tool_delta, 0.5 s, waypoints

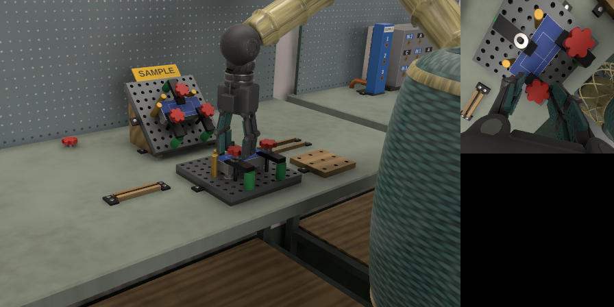R 26 378 1030, 0 100 0, 86 0 -51, 53. Base. Camera 489, 1 36 93, 100 -3 0

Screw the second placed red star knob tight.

R500500502500500424460 B500500500
